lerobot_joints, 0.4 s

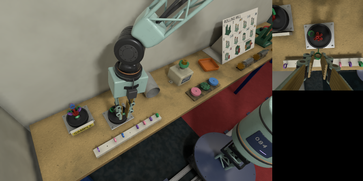R joints 36 39 101 8 36 60, 694 -452 120, 10 3 -99, -97 21 -9, 22. Torso joints 146. Camera 865 -146 718, -38 -50 -78, -84 54 5
{"j1.pos": 36.2, "j2.pos": 39.2, "j3.pos": 101.0, "j4.pos": 7.8, "j5.pos": 36.3, "j6.pos": 59.7, "grip.pos": 12, "t1.pos": 146.0}

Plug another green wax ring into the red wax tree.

{"j1.pos": 35.7, "j2.pos": 43.3, "j3.pos": 96.2, "j4.pos": 1.3, "j5.pos": 41.1, "j6.pos": 53.4, "grip.pos": 12, "t1.pos": 145.9}
